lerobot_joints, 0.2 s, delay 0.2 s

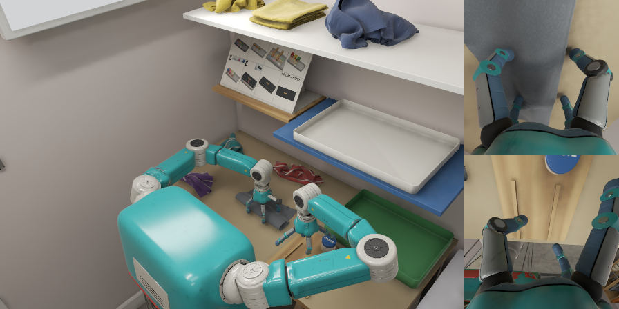R joints 96 66 -75 126 -77 86 30, 370 -197 120, -1 -1 -100, -64 -77 1, 60, tips 0 -37 123, 96 0 109, 0 36 123, -96 0 108. L joints 83 37 -72 97 -96 89 -58, 457 89 17, 0 0 -100, -70 -71 0, 107, tips 0 60 123, 60 0 123, 0 -60 123, -60 0 123. Torso joints 303. Base. Camera -340 -722 1153, 51 62 -59, 73 -68 -8
{"right_j1.pos": 95.7, "right_j2.pos": 66.2, "right_j3.pos": -74.6, "right_j4.pos": 126.4, "right_j5.pos": -77.1, "right_j6.pos": 86.1, "right_j7.pos": 30.2, "right_grip.pos": 48, "right_thumb_x.pos": 0.0, "right_thumb_y.pos": -37.0, "right_thumb_z.pos": 123.1, "right_index_x.pos": 95.6, "right_index_y.pos": 0.0, "right_index_z.pos": 108.7, "right_middle_x.pos": 0.0, "right_middle_y.pos": 36.5, "right_middle_z.pos": 122.8, "right_ring_x.pos": -96.1, "right_ring_y.pos": 0.0, "right_ring_z.pos": 108.4, "left_j1.pos": 82.8, "left_j2.pos": 36.9, "left_j3.pos": -71.6, "left_j4.pos": 97.4, "left_j5.pos": -96.1, "left_j6.pos": 88.8, "left_j7.pos": -58.2, "left_grip.pos": 85, "left_thumb_x.pos": 0.0, "left_thumb_y.pos": 60.2, "left_thumb_z.pos": 123.0, "left_index_x.pos": 59.7, "left_index_y.pos": 0.0, "left_index_z.pos": 123.1, "left_middle_x.pos": 0.0, "left_middle_y.pos": -60.0, "left_middle_z.pos": 123.3, "left_ring_x.pos": -60.0, "left_ring_y.pos": 0.0, "left_ring_z.pos": 123.0, "t1.pos": 303.3, "forward.pos": 0.0, "left.pos": 0.0, "turn_left.pos": 0.0}

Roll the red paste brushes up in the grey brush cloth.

{"right_j1.pos": 95.7, "right_j2.pos": 66.2, "right_j3.pos": -74.6, "right_j4.pos": 126.4, "right_j5.pos": -77.1, "right_j6.pos": 86.1, "right_j7.pos": 30.3, "right_grip.pos": 48, "right_thumb_x.pos": 0.0, "right_thumb_y.pos": -37.6, "right_thumb_z.pos": 122.8, "right_index_x.pos": 95.9, "right_index_y.pos": 0.0, "right_index_z.pos": 108.4, "right_middle_x.pos": 0.0, "right_middle_y.pos": 36.1, "right_middle_z.pos": 122.6, "right_ring_x.pos": -95.7, "right_ring_y.pos": 0.0, "right_ring_z.pos": 109.0, "left_j1.pos": 82.6, "left_j2.pos": 37.0, "left_j3.pos": -71.7, "left_j4.pos": 97.5, "left_j5.pos": -96.3, "left_j6.pos": 88.6, "left_j7.pos": -58.2, "left_grip.pos": 85, "left_thumb_x.pos": 0.0, "left_thumb_y.pos": 60.4, "left_thumb_z.pos": 122.9, "left_index_x.pos": 60.3, "left_index_y.pos": 0.0, "left_index_z.pos": 122.9, "left_middle_x.pos": 0.0, "left_middle_y.pos": -60.6, "left_middle_z.pos": 123.1, "left_ring_x.pos": -60.2, "left_ring_y.pos": 0.0, "left_ring_z.pos": 122.8, "t1.pos": 303.4, "forward.pos": 0.0, "left.pos": 0.0, "turn_left.pos": 0.0}
